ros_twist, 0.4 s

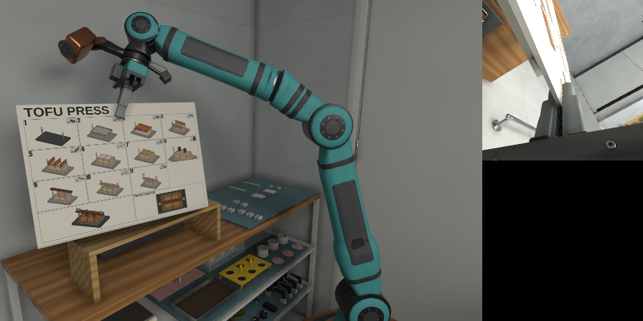R 443 593 428, -18 42 -89, -97 7 23, 3. Base. Camera -340 890 489, 73 -65 -22, -66 -75 1

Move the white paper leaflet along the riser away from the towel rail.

twist: {linear: {x: 0.030, y: -0.105, z: -0.017}, angular: {x: 0.00, y: 0.00, z: 0.41}}
gripper: {position: 0.000}
cmd_vel: {linear: {x: 0.000, y: 0.000}, angular: {z: 0.000}}
